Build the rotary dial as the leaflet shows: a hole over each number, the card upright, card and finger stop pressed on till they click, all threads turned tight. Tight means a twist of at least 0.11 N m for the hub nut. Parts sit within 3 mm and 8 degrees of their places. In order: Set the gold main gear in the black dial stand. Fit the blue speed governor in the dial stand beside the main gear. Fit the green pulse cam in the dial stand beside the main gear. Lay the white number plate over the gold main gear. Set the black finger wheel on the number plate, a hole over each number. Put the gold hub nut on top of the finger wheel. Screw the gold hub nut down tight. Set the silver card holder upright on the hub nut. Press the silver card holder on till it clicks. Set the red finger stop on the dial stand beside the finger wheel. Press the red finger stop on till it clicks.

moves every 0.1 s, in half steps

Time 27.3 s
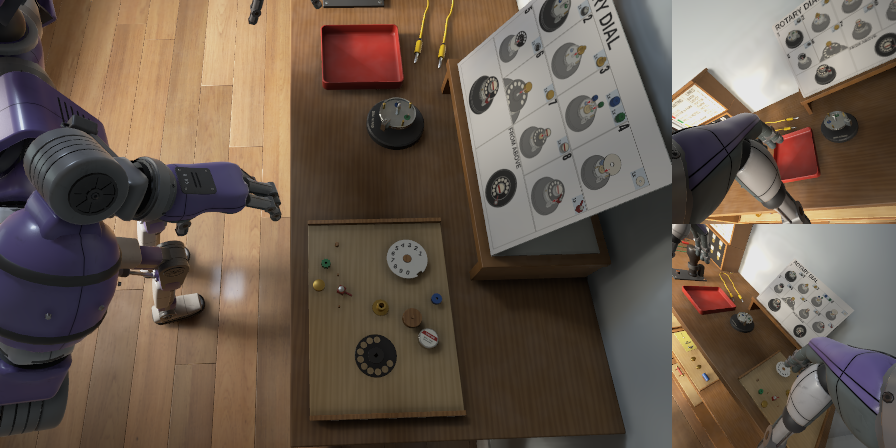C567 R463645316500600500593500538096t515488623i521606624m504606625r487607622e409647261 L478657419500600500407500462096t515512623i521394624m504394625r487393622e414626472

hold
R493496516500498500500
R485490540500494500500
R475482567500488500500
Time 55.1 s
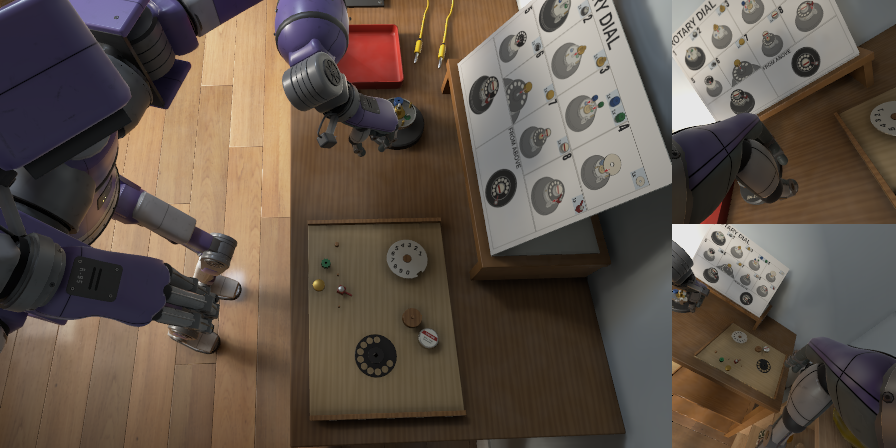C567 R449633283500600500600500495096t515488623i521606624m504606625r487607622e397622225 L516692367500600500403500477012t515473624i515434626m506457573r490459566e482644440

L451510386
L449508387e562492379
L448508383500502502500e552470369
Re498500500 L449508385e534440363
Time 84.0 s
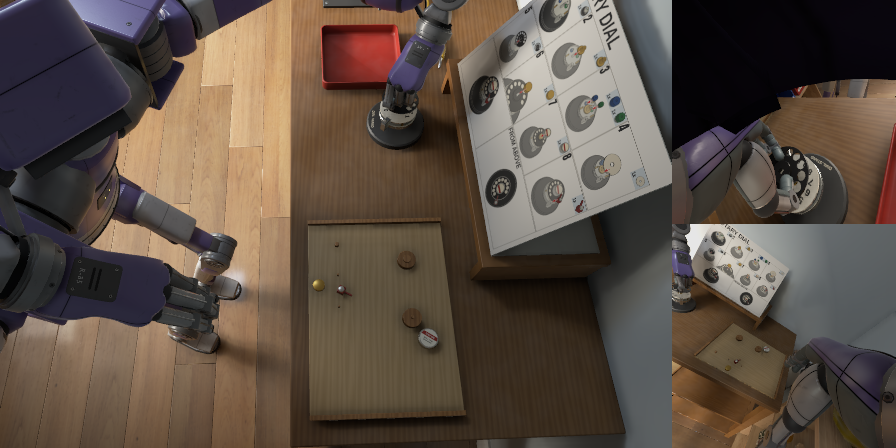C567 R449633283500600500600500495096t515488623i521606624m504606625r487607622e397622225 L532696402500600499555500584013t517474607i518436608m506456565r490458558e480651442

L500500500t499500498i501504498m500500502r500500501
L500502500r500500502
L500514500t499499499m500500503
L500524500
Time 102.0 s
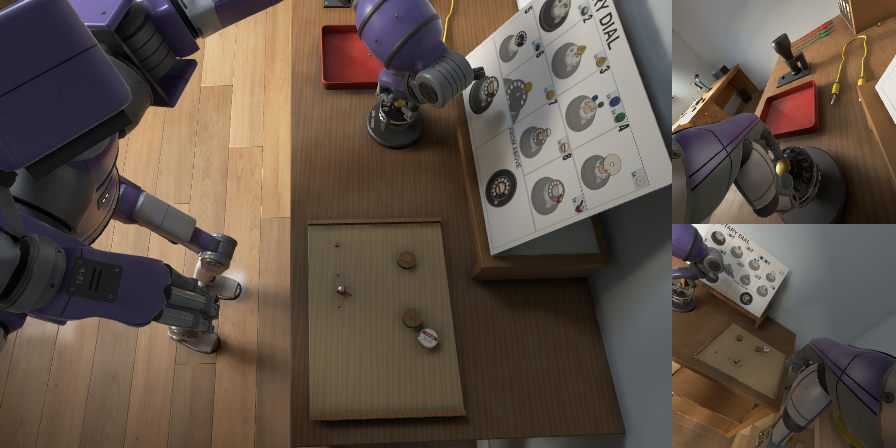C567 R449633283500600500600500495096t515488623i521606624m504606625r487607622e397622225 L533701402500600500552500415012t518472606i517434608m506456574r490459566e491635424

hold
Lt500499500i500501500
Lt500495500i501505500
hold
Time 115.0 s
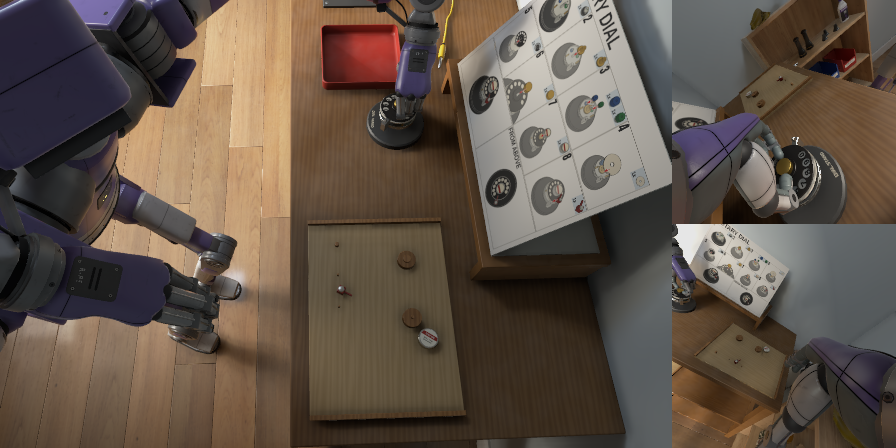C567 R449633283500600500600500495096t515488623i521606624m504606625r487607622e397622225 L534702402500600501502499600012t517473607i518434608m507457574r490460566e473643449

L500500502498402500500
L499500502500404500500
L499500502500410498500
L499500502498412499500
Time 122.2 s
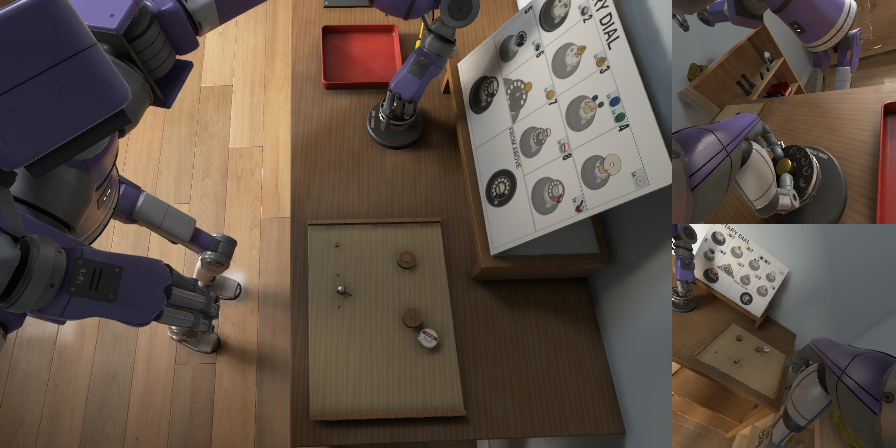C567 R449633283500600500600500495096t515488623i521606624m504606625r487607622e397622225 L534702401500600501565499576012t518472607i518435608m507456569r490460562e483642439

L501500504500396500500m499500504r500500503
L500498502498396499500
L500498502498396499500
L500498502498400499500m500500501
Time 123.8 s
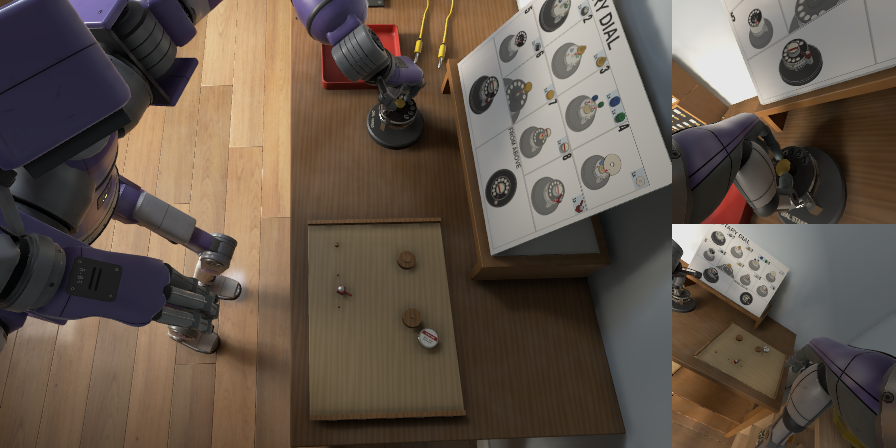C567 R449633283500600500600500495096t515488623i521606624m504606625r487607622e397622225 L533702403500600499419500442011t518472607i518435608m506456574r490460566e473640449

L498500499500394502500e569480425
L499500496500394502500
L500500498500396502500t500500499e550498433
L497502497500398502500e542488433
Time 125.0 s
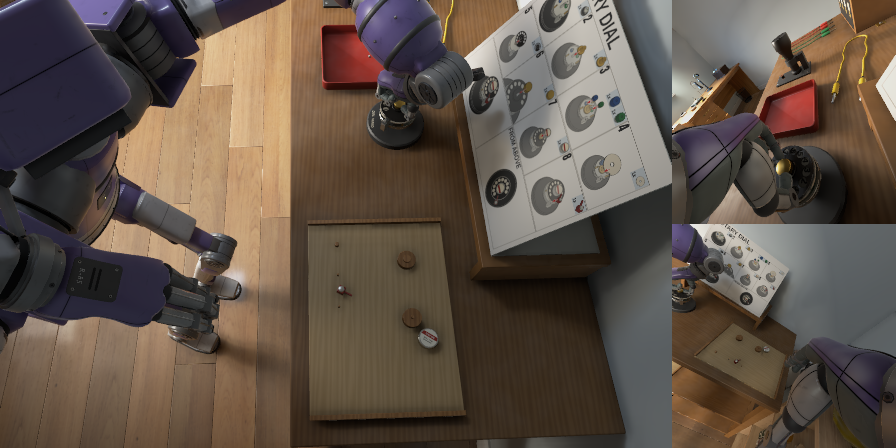C567 R449633283500600500600500495096t515488623i521606624m504606625r487607622e397622225 L533702402500600500552500415009t518470606i518437608m506456574r490460566e491636425

Lt500496500i500505500
Lt500500499i500501499
Lt500496497i501505497m500500498r500500498
Lt501491496i502509495m500500497r500500497
L500500500500516500500t501489495i502511494
L500500502500556500500t501488495i502511495m500500497r500500497e488488519
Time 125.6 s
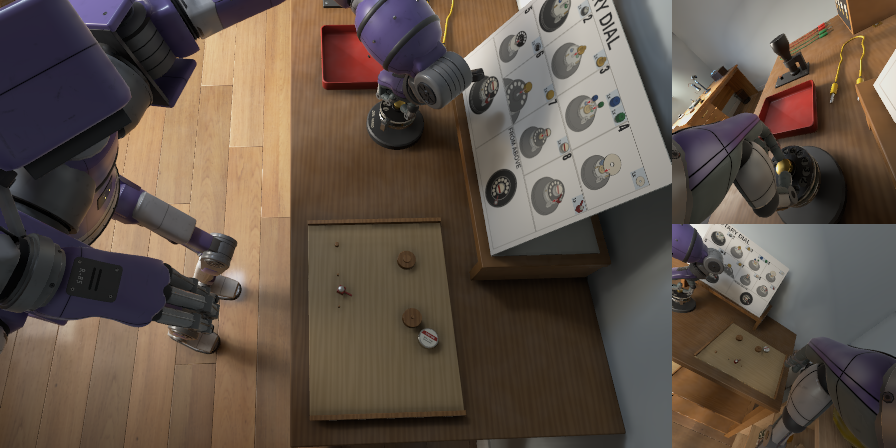C567 R449633283500600500600500495096t515488623i521606624m504606625r487607622e397622225 L533702402500600500548500412007t518469606i518438607m506456571r490460563e491636426

L500500502500590500500i502512495m500500497r500500497
L501500504500600500500m500500497e468486548
L501500504500602500500i502512494m500500497r500500497
L503502503500604500500
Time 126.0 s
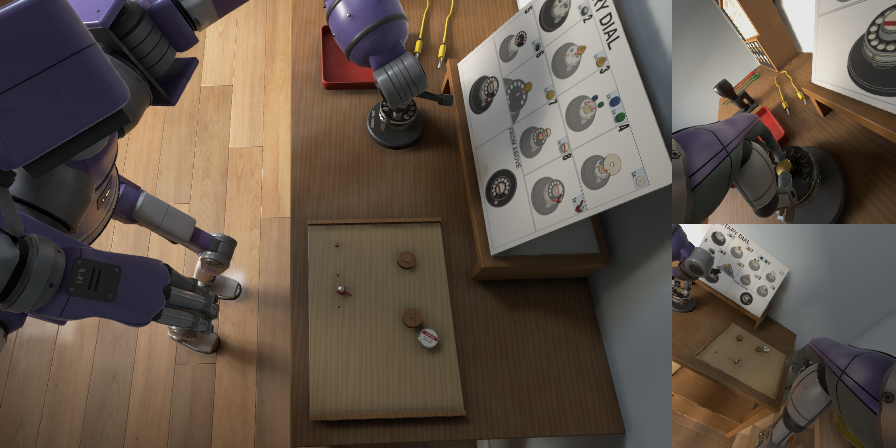C567 R449633283500600500600500495096t515488623i521606624m504606625r487607622e397622225 L533701402500600500477500403007t517469607i518438608m506456568r490460560e484634436

L502502501500602500500m500500497r500499497
L502502501500602500500
L502502501500602500500m500500497r500499498
L504502499500604500500
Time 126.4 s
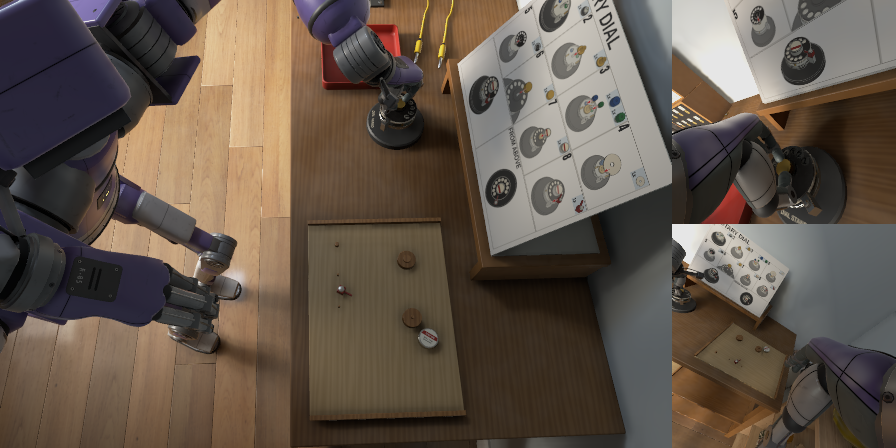C567 R449633283500600500600500495096t515488623i521606624m504606625r487607622e397622225 L533702403500600500421500439007t517469607i518438608m506456565r490459557e470639451

L504502499500602500500
L504502499500602500500t502488494m500499499r500498499
L504502499500598500500
L502502500500588500500
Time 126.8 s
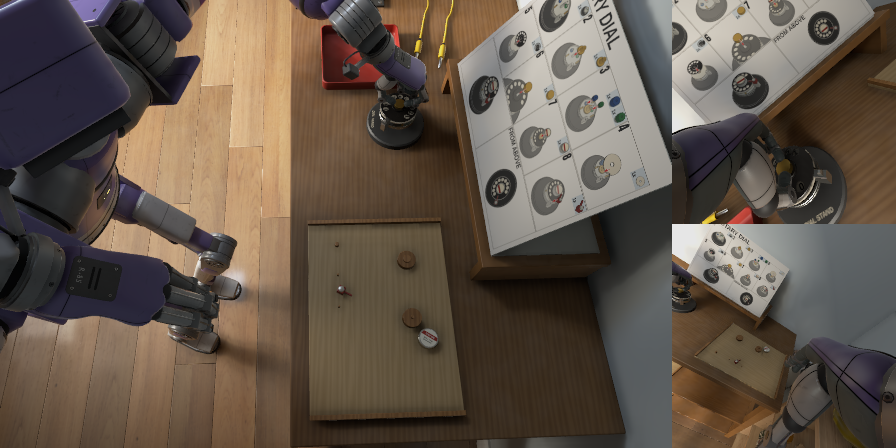C567 R449633283500600500600500495096t515488623i521606624m504606625r487607622e397622225 L534702403500600500402500521007t517469607i518438608m506456563r490457556e456646460

L502502500500582500500
L501502498500584500500
L501502498500584500500
L501502498500586500500
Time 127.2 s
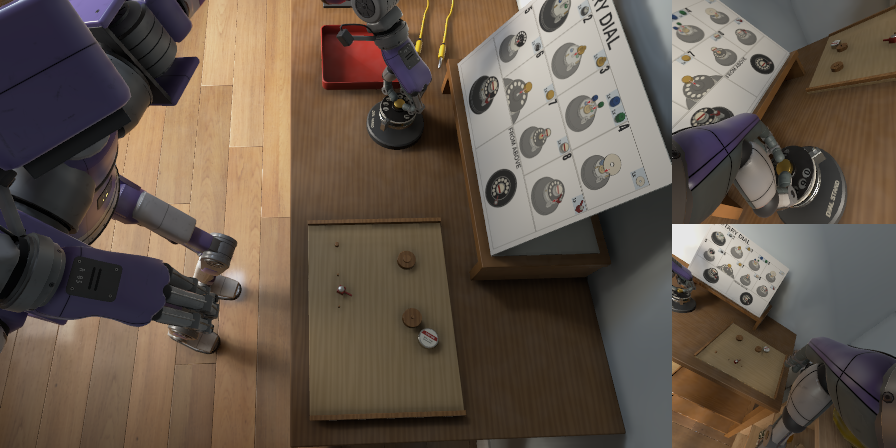C567 R449633283500600500600500495096t515488623i521606624m504606625r487607622e397622225 L534702402500600500433500574007t517469607i518438608m506455563r490457556e457646460

L501502498500588500500
L501502496500592500500
L499502496500598500500e571484451
L499502496500604500500
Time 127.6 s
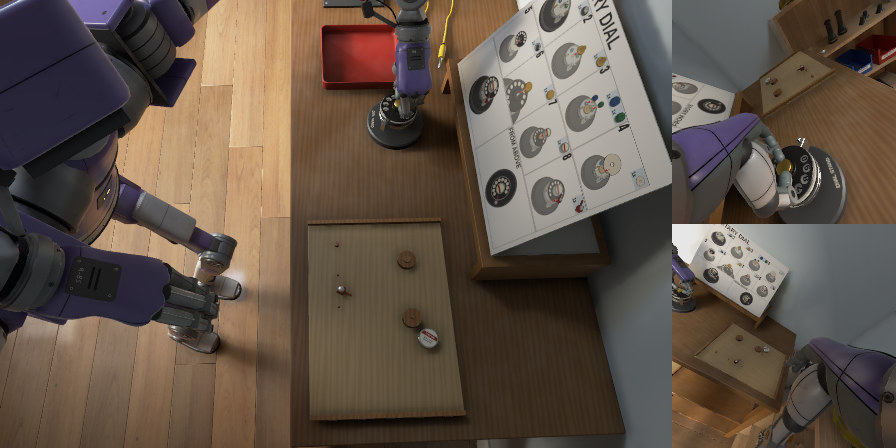C567 R449633283500600500600500495096t515488623i521606624m504606625r487607622e397622225 L534702402500600500497500600007t518469607i518438608m506455563r490457556e470643452

L499502496502604500500
L497502497502606500500e574494421
L497502497502604501500
L498502499502596501500
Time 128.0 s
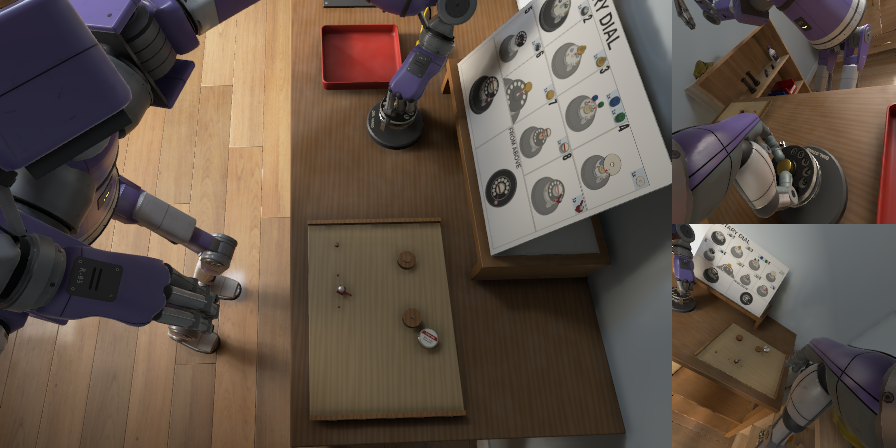C567 R449633283500600500600500495096t515488623i521606624m504606625r487607622e398623225 L534702401501600499569500573007t518469607i518439608m506455563r490457556e485642436

L498502499502560501500
L498502499502524501500
hold
hold
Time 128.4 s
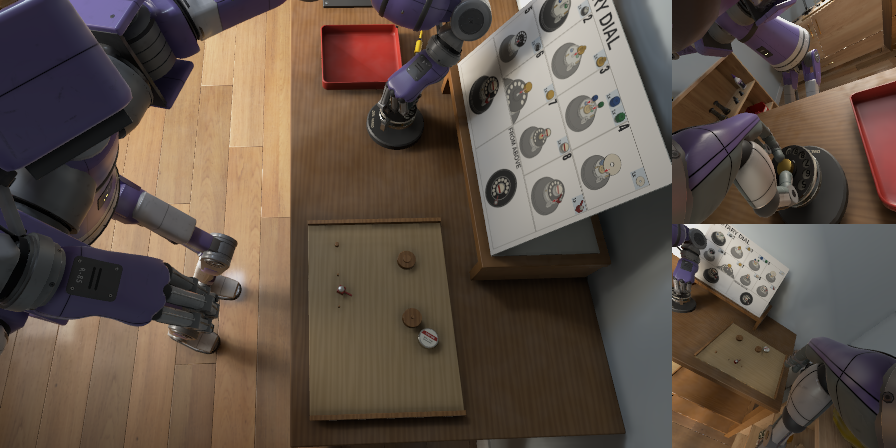C567 R449633283500600500600500495096t515488623i521606624m504606625r487607622e398622225 L534702401500600499585500552007t518469607i518439608m506455563r490457556e489643430

Lt500491496i501509496
Lt500497499i500503499
Lt500501500i500499500
Lt500502500
Lt500502500i500498500
Lt500503500i500497500
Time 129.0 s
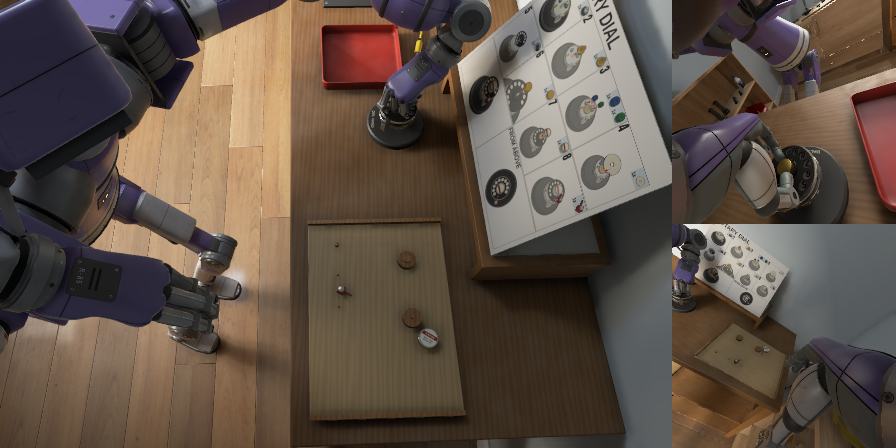C567 R449633283500600500600500495096t515488623i521606624m504606625r487607622e397622225 L534702401500600499586500552010t519471607i518437608m506455563r490457556e489643430

L500500502
hold
L500500500500492500500t499500500m500501503r500501503e499490502
L500500500500456500500t499499500m500501507r500501505
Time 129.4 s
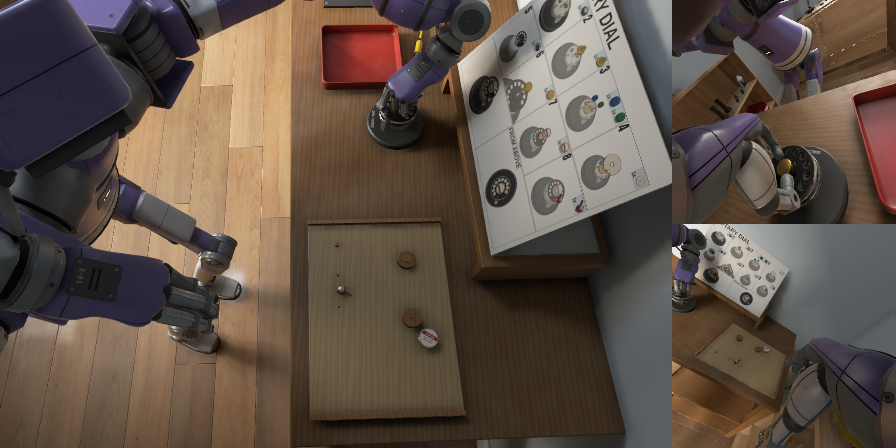C567 R449633283500600500600500495096t515488623i521606624m504606625r487607622e397622225 L534702401500600500582500558013t518473607i518435608m506456564r490457557e489642430

L503500503502418500500m500502507r500501505
L501500506500402500500m500500506r500501505
Re500500500 L501498504498396499500m500500505r500501505e431500582
L502498501500394498500r500501504
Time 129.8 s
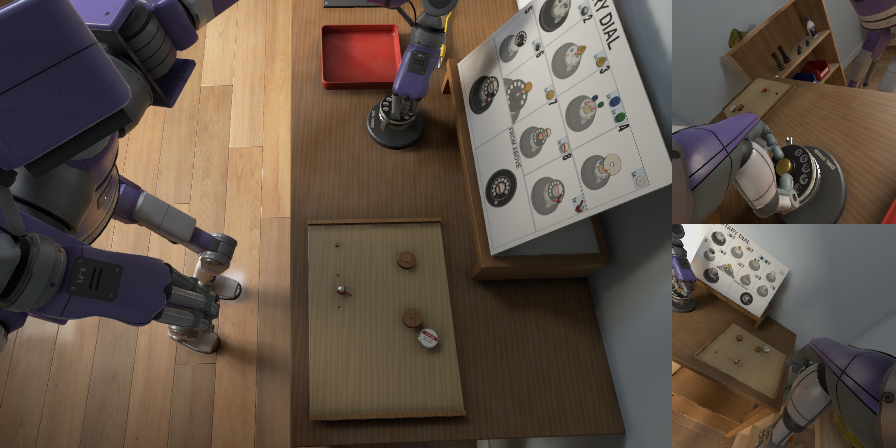C567 R449633283500600500600500495096t515488623i521606624m504606625r487607622e397622225 L534702402500600501522499598012t518472607i518435608m506457573r490459564e477642445

L500500502500394500500r500501503
L500498502498400499500
L500498502498404499500
L499500502498408499500
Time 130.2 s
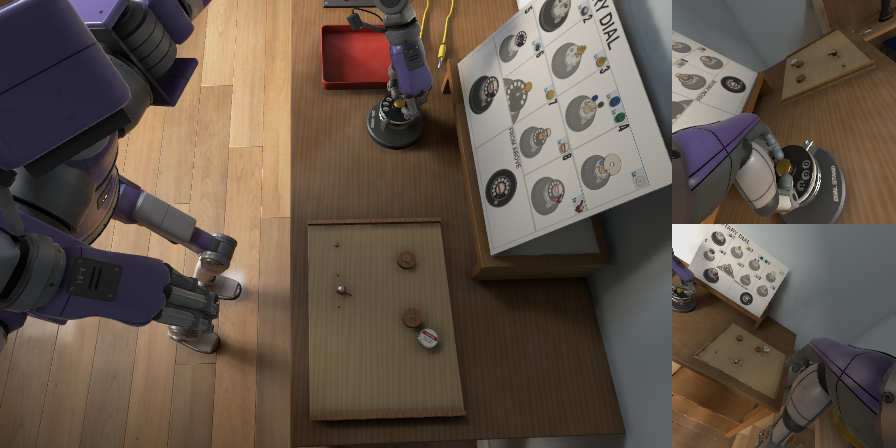C567 R449633283500600500600500495096t515488623i521606624m504606625r487607622e397622225 L534702402500600501450499587011t518472607i518435608m506457574r490460566e462645457

L499500502500412500500
L498500500500416500500
L500498500500418498500
L500498502500418498500
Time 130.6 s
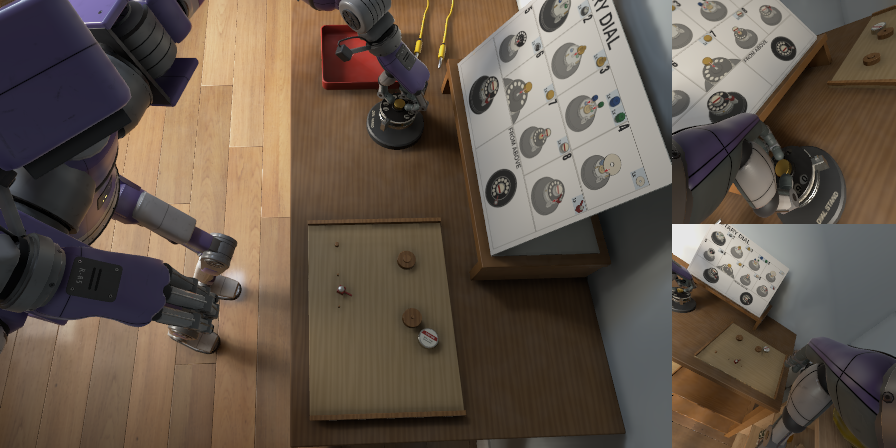C567 R449633283500600500600500495096t515488623i521606624m504606625r487607622e397622225 L534702402500600501408499540011t518472607i518435608m506457574r490460566e455647461

L499500502500410500500
L499500502500404500500
L500498500500400498500e556478469
L500500500500398500500
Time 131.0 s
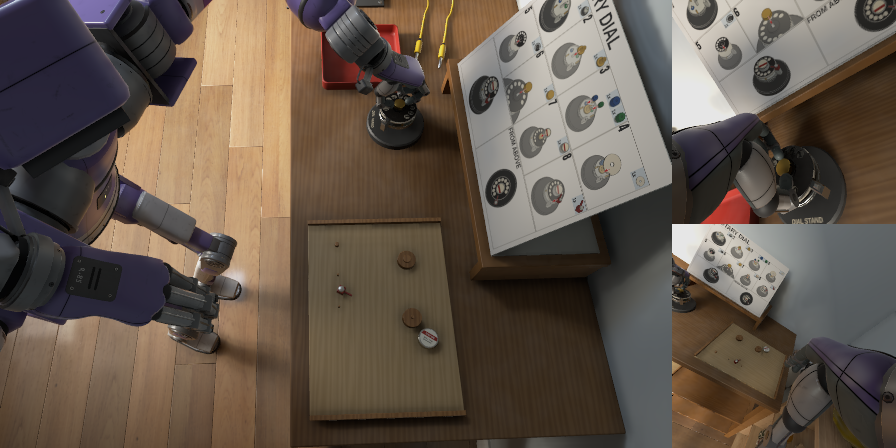C567 R449633283500600500600500495096t515488623i521606624m504606625r487607622e397622225 L533702403500600499405500469011t518472607i518435608m506457574r490460566e462645457

L500500500502428500500
L500502500502468500500
hold
hold
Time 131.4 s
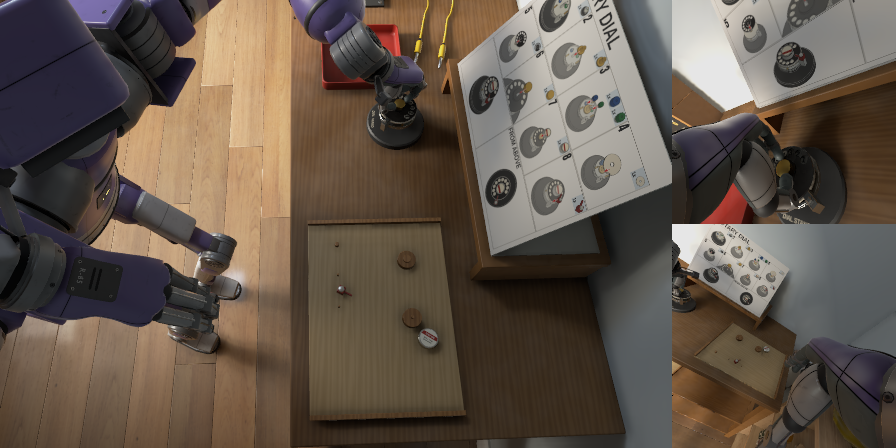C567 R449633283500600500600500495096t515488623i521606624m504606625r487607622e397622225 L533702403501600500415500448011t518472607i518435608m506457574r490460566e469643452

Lt500498500i500502500
Lt500495500i500505500
Li500505500
Lt500499500i501505500
Lt500499498i501503498
Lt500494496i501507496m500500498r500500498
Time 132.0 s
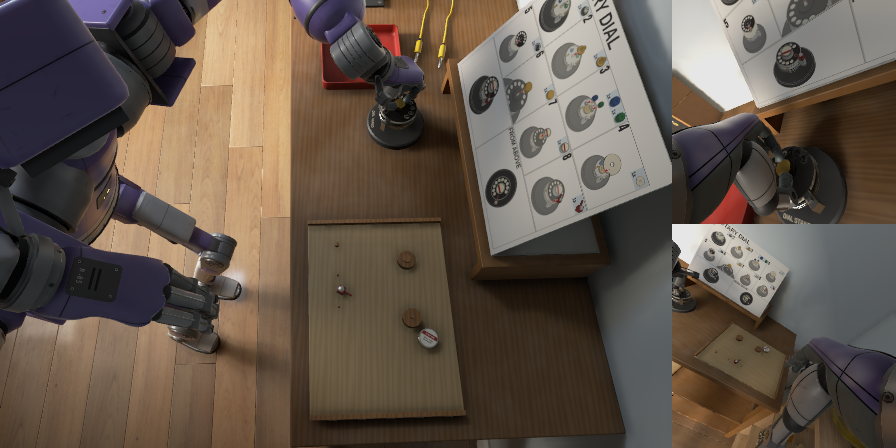C567 R449633283500600500600500495096t515488623i521606624m504606625r487607622e397622225 L533702403500600500414500448008t518471607i518439608m506457574r490460566e470643452

Lt501489494i502510493m500500497r500500497
L500500500500532500500t501488495m500500497
L500502500500578502500t501487494i502512494m500500497r500500497
L502500500500600500500m500500497r500500497
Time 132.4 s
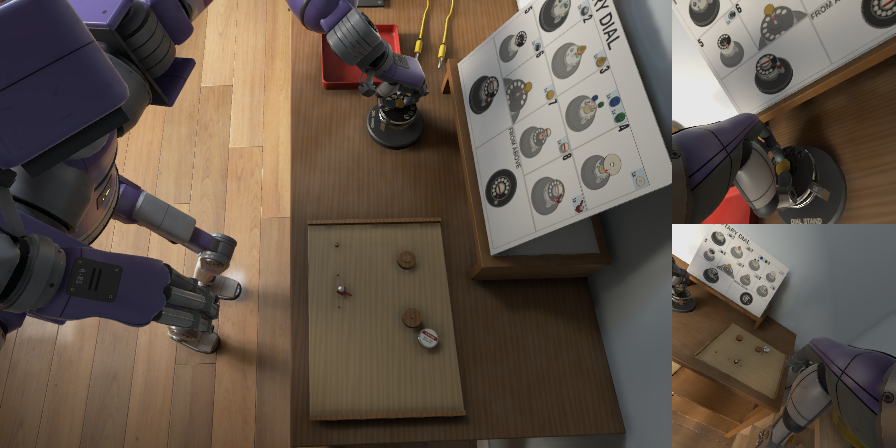C567 R449633283500600500600500495096t515488623i521606624m504606625r487607622e397622225 L533702403499600500403499474007t517469606i518438608m506457570r490460563e464645456

L502502500500596500500m500500497
L500502500500594500500m500500497r500500497
L500502500498588500500
L502502500498586500500t502488494m500500497r500499497
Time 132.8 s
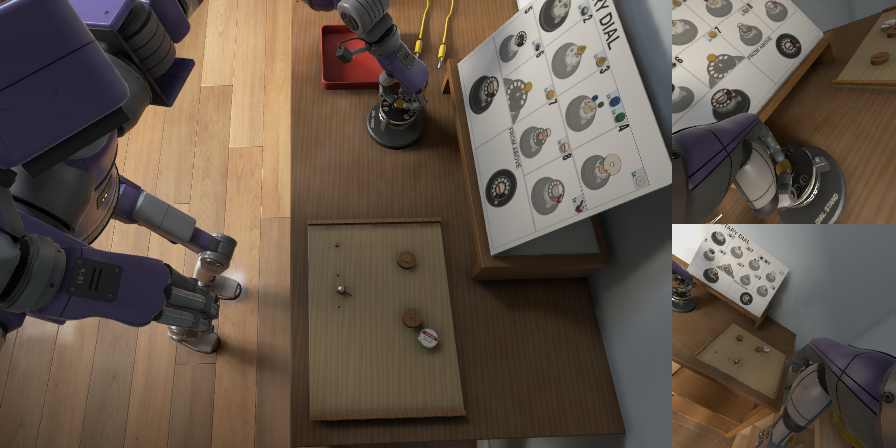C567 R449633283500600500600500495096t515488623i521606624m504606625r487607622e397622225 L534702402499600500413499550006t517469607i518438608m506457566r490460559e455647461

L502502500500584500500
L501502498500584500500
Re500502500 L501502498498574500500m500499498r500499499e533488482
L500502498498542500500t500489494
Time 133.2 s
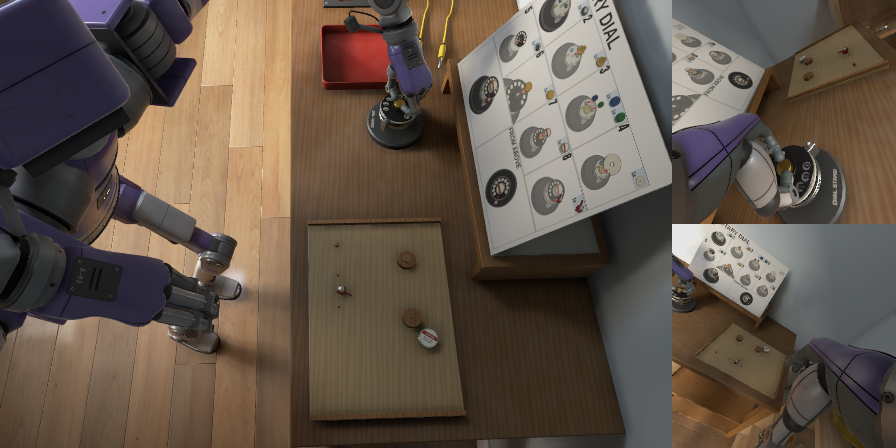C567 R449633283500600500600500495096t515488623i521606624m504606625r487607622e397622225 L534702402500600500453500588007t520469607i518438608m506456564r490458557e460646459

L500502498500514500500t499489495i502512494r499499499
L498502499t498488494m500499499r499499499
hold
L498502499500506500500i503513493
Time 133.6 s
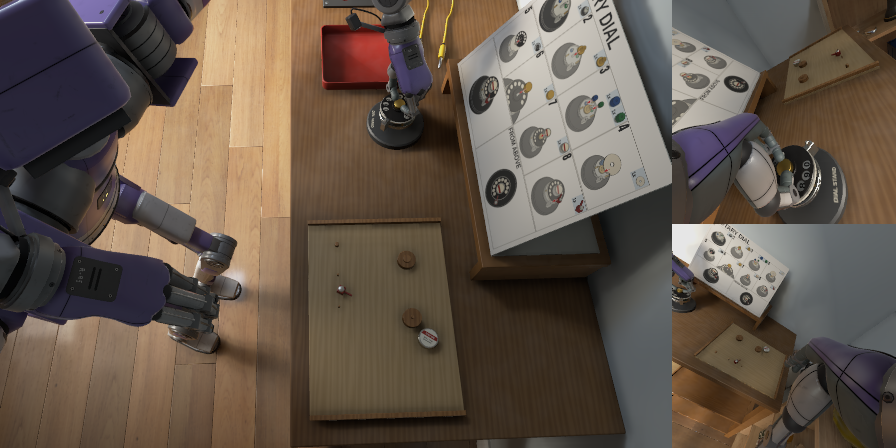C567 R449633283500600500600500495096t515488623i521606624m504606625r487607622e397622225 L534702402500600500456500590008t520469607i518438608m506455562r489457556e461645458

L500502498500522500500
L500502498500538500500
L497502497500544500500
L500502498500544500500
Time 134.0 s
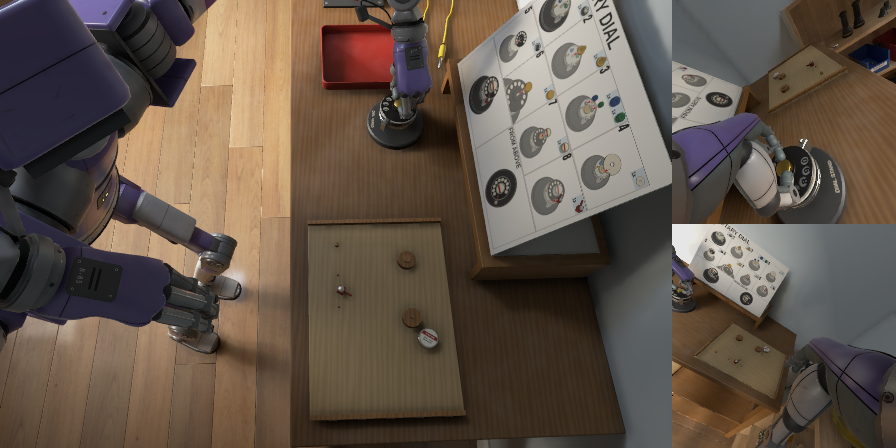C567 R449633283500600500600500495096t515488623i521606624m504606625r487607622e397622225 L534702402500600499482501598008t520470607i519438608m506455562r489457556e465645455

L500502498500544500500
L500502498502544500500
L500502498502544501500e536492471
L502502500500538502500
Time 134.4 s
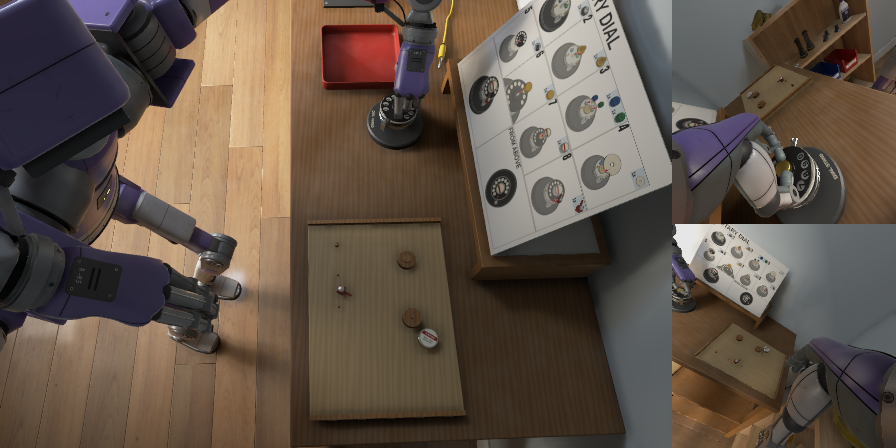C567 R449633283500600500600500495096t515488623i521606624m504606625r487607622e397622225 L534702402500600500514500599007t520469607i519439608m506455562r489457556e472644450

L502502500500522500500
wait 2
Lt498492497i500508496
Lt500498499i500502499
Lt500501500i500499500
